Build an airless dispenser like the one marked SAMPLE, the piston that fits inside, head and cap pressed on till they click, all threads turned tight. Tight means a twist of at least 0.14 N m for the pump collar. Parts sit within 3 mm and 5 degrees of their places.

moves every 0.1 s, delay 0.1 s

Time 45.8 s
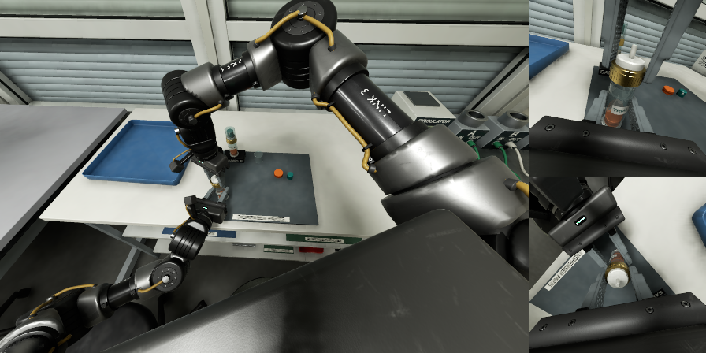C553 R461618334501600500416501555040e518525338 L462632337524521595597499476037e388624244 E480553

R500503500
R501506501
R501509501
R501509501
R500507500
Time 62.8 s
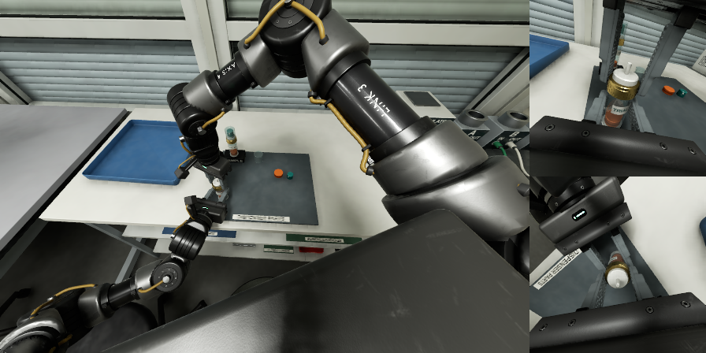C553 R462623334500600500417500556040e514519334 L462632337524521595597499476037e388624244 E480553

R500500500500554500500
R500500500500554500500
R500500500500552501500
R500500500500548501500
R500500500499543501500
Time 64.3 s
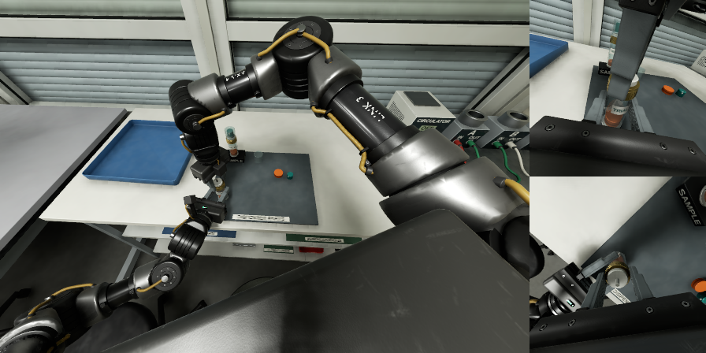C553 R461623334499600500554501584041e518531340 L462632338525521595597499475037e387623244 E480553

hold
R500501500
R500500500500501500500
R500497500500503500500
R500493500500506500500
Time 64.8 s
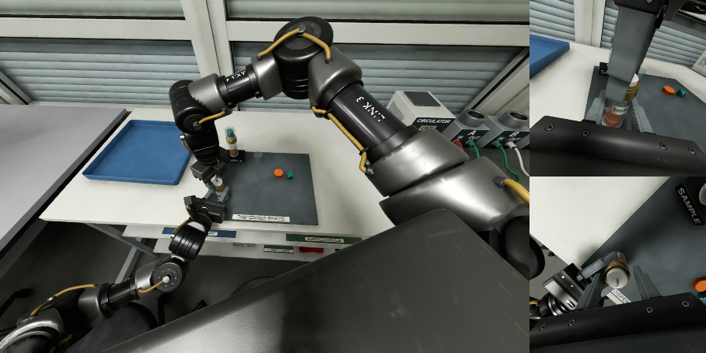C553 R461623334499600500555501584053e519532340 L462632337524521595597499476037e388624244 E480553

R500487500500510501500
R500481500501515501500e504483498
R501479501501518501500e504477496
R502480502501519501500e505480497
R507486503501519501500
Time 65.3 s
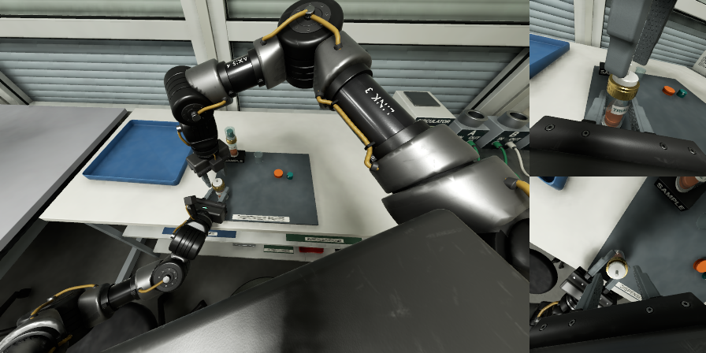C553 R462615335498600501575501566053e521524339 L462632338524520595597499476037e388624244 E480553

R511491505501520501500
R516498507501519501500
R519503508501519501500e517498506
R522507509501519500500e515495504
R522507509501520500500e516497505
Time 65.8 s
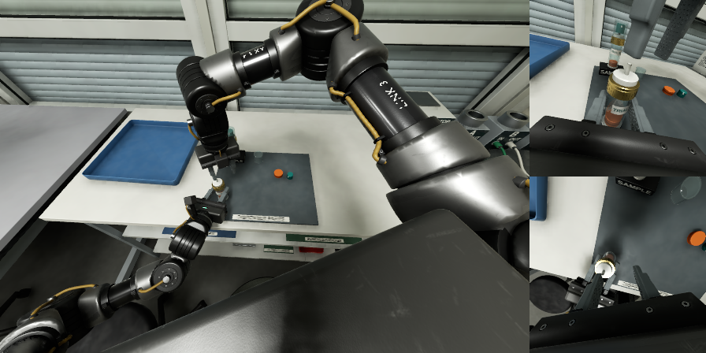C553 R469613337497600504591501541053e527523342 L462632337523521595597499476037e388624244 E480553

R522507509501520500500
R522507509501520500500
R523507509501519500500
R522507510502519500497
R523507509501519500500
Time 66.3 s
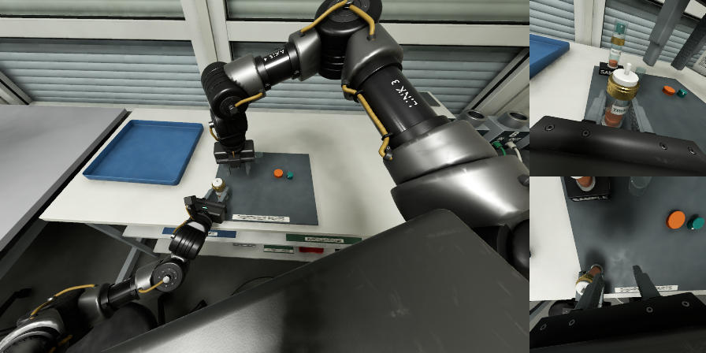C553 R480617342498600507600501507053e536524345 L462632337523521595597499476037e388624244 E480553

R522507509501520500500
R522507509501519500500e514498502
R522507509502519499500e511492500
R523506509502519499500e513495501
R523506509501520499500e515501503
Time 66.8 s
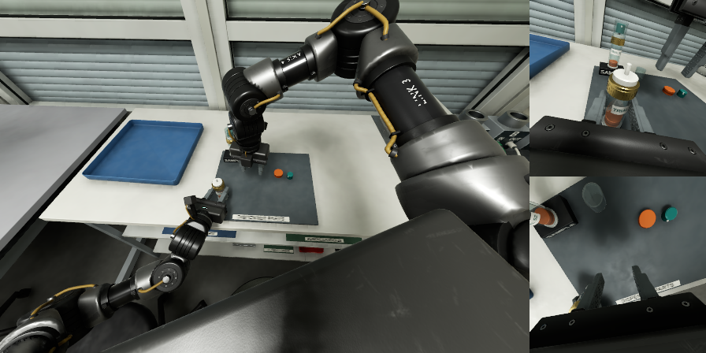C553 R491620346502600509596501473050e544525347 L462632337523521595597499476037e388624244 E480553

R523507509501520499500
R523507509501520499500
R522507508501519499500
R522507509501519499497
R523507509501519499500
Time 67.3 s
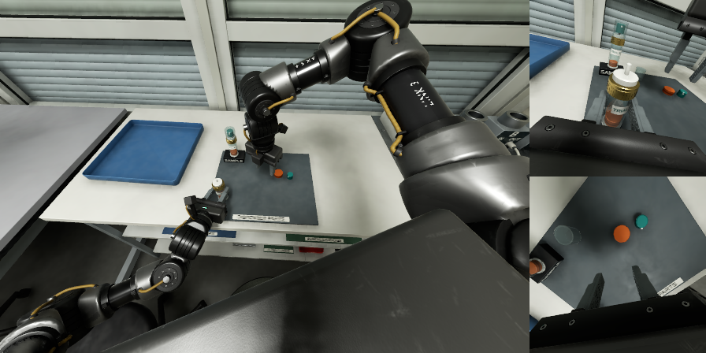C553 R503624351506599510582501442050e551527348 L462632337523521595597499476037e388624244 E480553

R523507509501520499500
R523506508501520499500
R522507508501519499500
R522508508501519499500
R522509507501519499500
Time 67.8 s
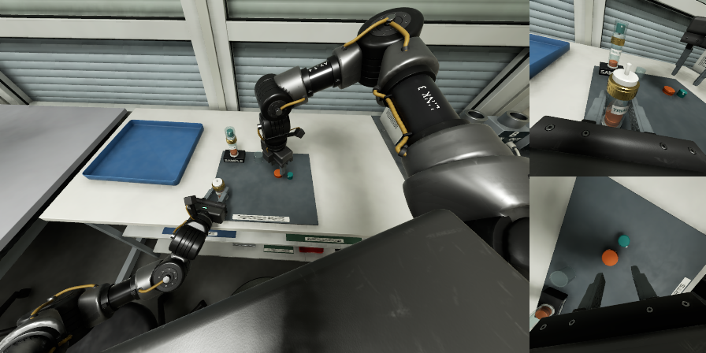C553 R514627355511599509557501418047e560530350 L462632337523521595597499476037e388624244 E480553

R521510506500520498500e511506501
R519513505500519498500e508507501
R517515504500519499500
R515516502500517499500
R511512501500513499500
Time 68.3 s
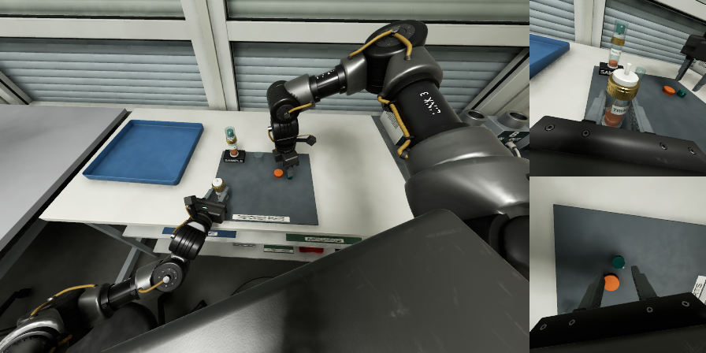C553 R525634358515599504524500403047e566536350 L462632337523521595597499476037e388624244 E480553

R507508501501508499500
R503503501501504499500
hold
hold
R500500500
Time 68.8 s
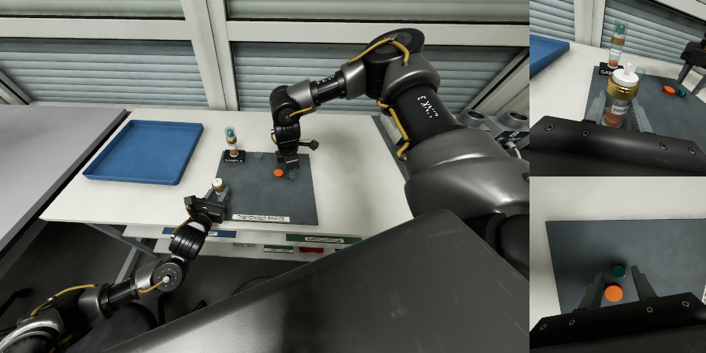C553 R527636358517598504517501401047e567538351 L462632337523521595597499476037e388624244 E480553

hold
R501504500499503500500
R502510500499507500500
R502514500499508500500
R501515500500506500500
R501512499500503500500
R500507499
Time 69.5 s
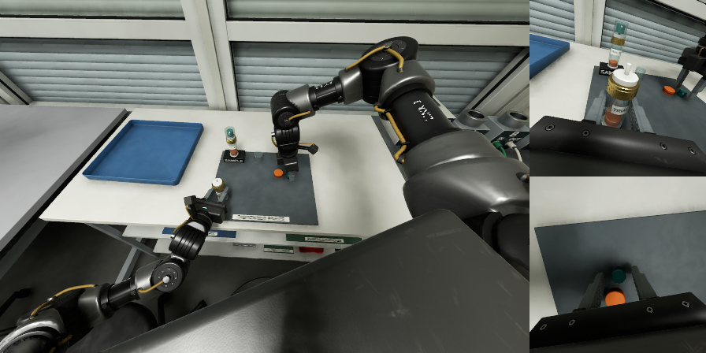C553 R527641358517599501508500400047e566541351 L462632337523521595597499476037e388624244 E480553

R500502500
hold
R500499501500500500460
R500500500500500500460
R500500500500500500460
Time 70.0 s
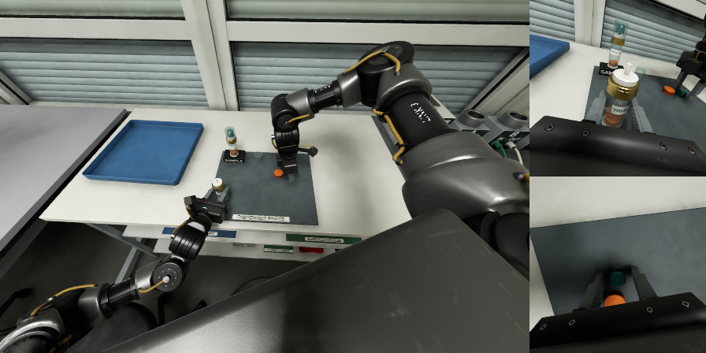C553 R527643358517598501507500400046e566543351 L462632337523521595597499476037e388624244 E480553

R500500500500500500460
hold
hold
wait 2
R500493500500498500500
R500484500500494500500
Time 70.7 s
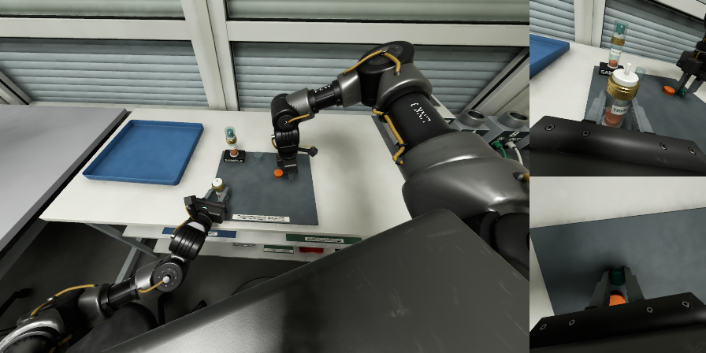C553 R528643358517598501507500400024e566543351 L462632337523521595597499476037e388624244 E480553

R498471500500489500500e501473497
R494464498500484500500e496462495
R483465494500482500500e485462494
R471472490500481500500
R461480486500481500500
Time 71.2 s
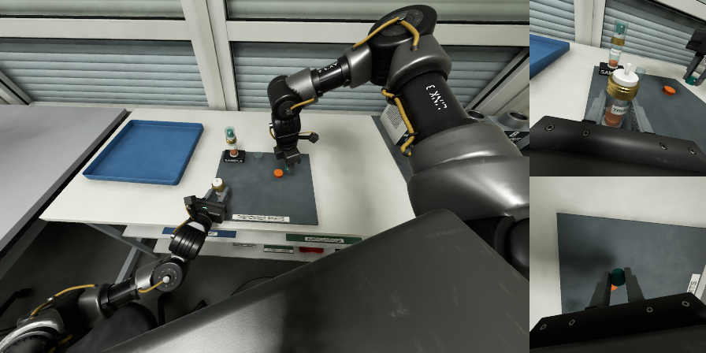C553 R523628357516599505530500405024e565529349 L462632338523521595597499476037e388624244 E480553

R456484484499481500500
R453486483500480500500
R452487483500480500500e456487491
R453487482500481500500
R452486483500481500500
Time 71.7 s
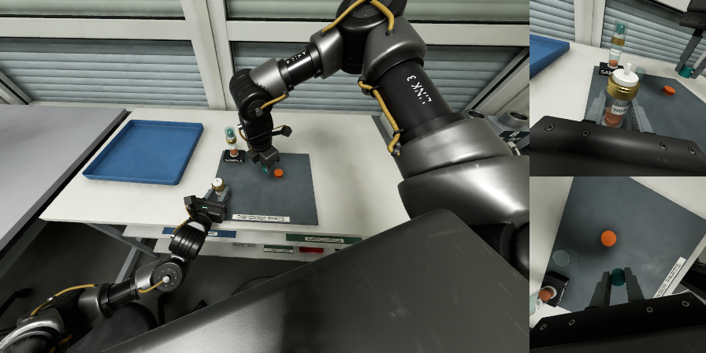C553 R501620348514598510561500421024e546522347 L462632337523521595597499476037e388624244 E480553

R453487482500481500500e458482482
R452487483500480501500e458479478
R453486483500481501500
R453486482500481500500
R454487483500481500500
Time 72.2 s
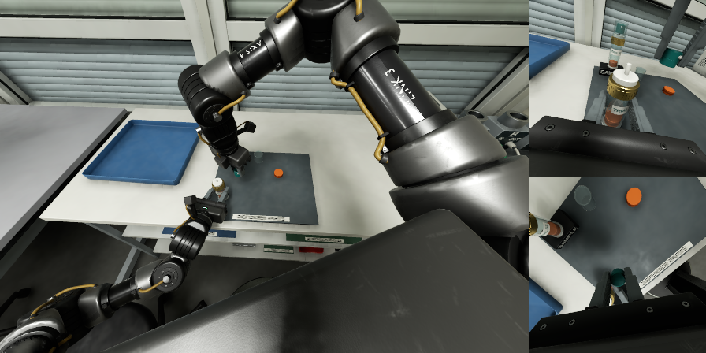C553 R477613340509599514584500445024e525514338 L462632338524520595597499476037e388624244 E480553

R456490485500481500500
R470499491500485501500
R485508498500489501500
R497509502500494501500
R500504502
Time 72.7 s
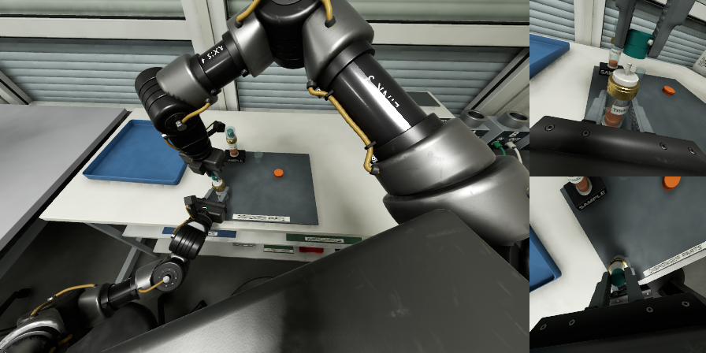C553 R461612335505599516595500469024e512514330 L462632338524521595597499476037e389624244 E480553

hold
hold
R500503501
R500506502500499500500
R500509501
